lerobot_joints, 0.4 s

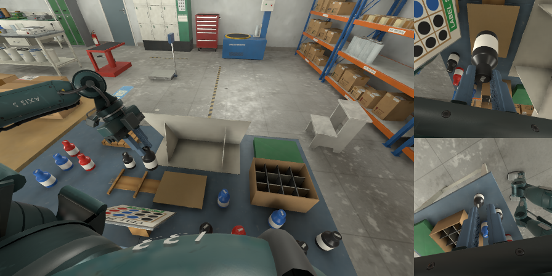R joints 115 82 -95 124 -77 104 -47, 331 -350 321, 0 0 -100, -100 0 0, 13. L joints 103 95 -102 121 -68 79 -61, 329 335 244, 3 -43 -90, 100 7 0, 23. Torso joints 454. Base. Head 23 43. Camera 106 32 587, 67 28 -68, 39 -92 0
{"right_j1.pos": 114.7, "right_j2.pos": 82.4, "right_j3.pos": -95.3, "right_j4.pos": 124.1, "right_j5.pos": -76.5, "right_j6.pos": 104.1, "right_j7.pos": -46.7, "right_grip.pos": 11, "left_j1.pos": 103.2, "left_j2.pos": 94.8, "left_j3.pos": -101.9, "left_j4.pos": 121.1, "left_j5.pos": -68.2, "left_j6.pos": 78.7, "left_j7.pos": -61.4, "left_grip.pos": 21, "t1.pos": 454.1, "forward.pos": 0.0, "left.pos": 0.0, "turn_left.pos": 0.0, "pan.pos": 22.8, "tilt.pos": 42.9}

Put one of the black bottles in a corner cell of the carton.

{"right_j1.pos": 114.7, "right_j2.pos": 82.5, "right_j3.pos": -95.4, "right_j4.pos": 124.2, "right_j5.pos": -76.5, "right_j6.pos": 104.0, "right_j7.pos": -46.7, "right_grip.pos": 11, "left_j1.pos": 105.4, "left_j2.pos": 75.3, "left_j3.pos": -105.1, "left_j4.pos": 126.0, "left_j5.pos": -71.7, "left_j6.pos": 66.0, "left_j7.pos": -37.0, "left_grip.pos": 16, "t1.pos": 454.3, "forward.pos": -0.1, "left.pos": 0.0, "turn_left.pos": 0.0, "pan.pos": 22.8, "tilt.pos": 42.9}
